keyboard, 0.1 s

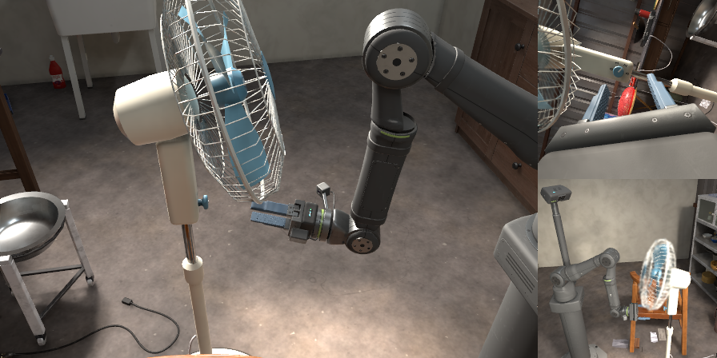R -32 686 779, -98 -14 15, -5 87 50, 68. Camera 1518, -1 61 79, 100 1 0

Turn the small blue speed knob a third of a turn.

> d17 f7 w1 i1 q1 z11
